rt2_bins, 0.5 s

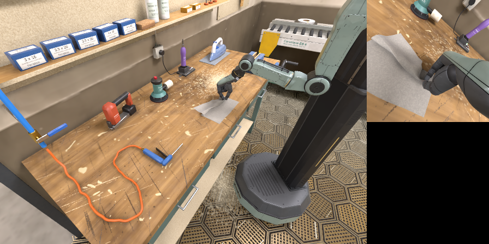R 418 -245 927, -10 11 -99, 67 -73 -15, 0, tips 20 46 147, 23 66 148, 8 54 76, -13 52 68. Camera 812 665 1593, -10 -73 -67, -99 16 -3

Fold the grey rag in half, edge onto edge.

0 126 130 127 128 128 128 255 128 128 128 128 128 128 128 128 128 128 128 128
